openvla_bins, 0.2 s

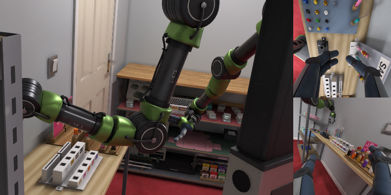R 99 141 1515, -80 9 -59, -49 -68 55, 126, tips 0 -75 146, 12 74 147, -12 74 147. L -392 195 863, -15 94 32, -97 -21 15, 18, tips 0 18 146, 12 -17 147, -12 -17 147. Base. Camera 705, 10 -95 -31

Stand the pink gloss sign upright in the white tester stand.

128 128 127 128 128 128 255 128 128 128 128 128 128 128 128 128 128 129 127 128 128 128 35 128 128 128 128 128 128 128 128 128 131 125 128
